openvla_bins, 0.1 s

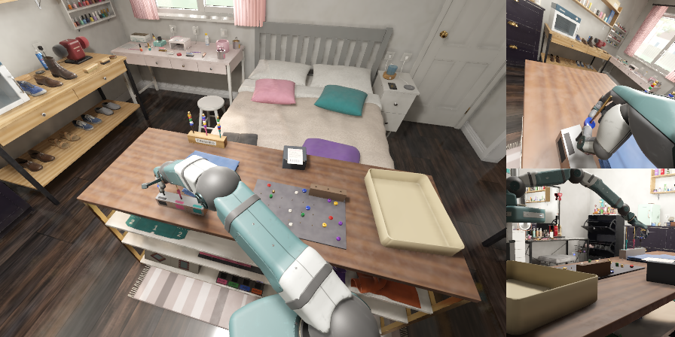R -404 78 964, -27 70 66, -44 -70 56, 7, tips 17 29 106, 19 58 108, 6 44 68. Base. Head -8 47. Camera 1677, 0 -70 -72

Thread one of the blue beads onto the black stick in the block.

128 126 127 128 128 128 14 128 128 128 128 130 129 128 128 128 128 128 128 128 128
